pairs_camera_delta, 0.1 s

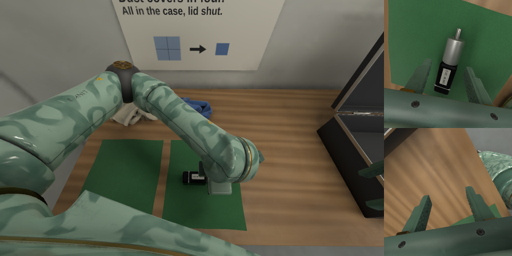R 378 126 304, 0 58 81, -39 75 -54, 58. L 60 137 432, -1 42 91, 0 91 -42, 54. Base. Head 17 54. Camera 513, 0 -58 -81

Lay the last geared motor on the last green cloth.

R: position x=+0 y=+0 z=+0 | L: position x=-1 y=-1 z=+0 rotation rx=-0.1 ry=-0.1 rz=+0.1
